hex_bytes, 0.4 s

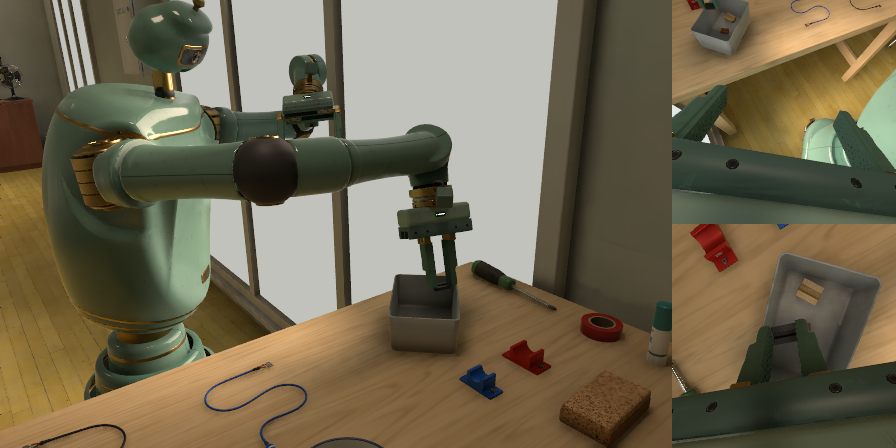R 158 372 782, 9 95 -30, -95 0 -30, 24. L -65 196 1118, 2 65 -76, -100 7 4, 110. Camera 468, -1 33 95, 100 4 0

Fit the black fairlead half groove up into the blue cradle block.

C1B8969528827FE680D46800800800800800800000
